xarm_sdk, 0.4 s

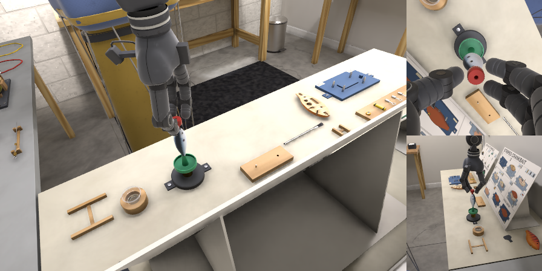R 655 -84 191, -5 4 -100, -79 61 7, 25, tips 0 -24 177, 15 23 178, -15 23 178. Base. Camera 1037 -197 484, -68 30 -66, 48 87 -10
arm.set_servo_cartesian([654.7, -83.6, 190.8, 176.1, 0.2, -127.6])
arm.set_gripper_position(140)
arm.move_thumb(0.0, -24.3, 176.8)
arm.move_index(15.2, 23.2, 177.9)
arm.move_middle(-15.2, 23.2, 177.7)
base.move(0.0, 0.0, 0.0)

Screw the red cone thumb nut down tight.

arm.set_servo_cartesian([654.5, -80.4, 190.7, 176.0, -0.1, -81.6])
arm.set_gripper_position(141)
arm.move_thumb(0.0, -25.0, 176.1)
arm.move_index(15.2, 23.4, 177.9)
arm.move_middle(-15.2, 23.3, 177.9)
base.move(0.0, 0.1, 0.0)
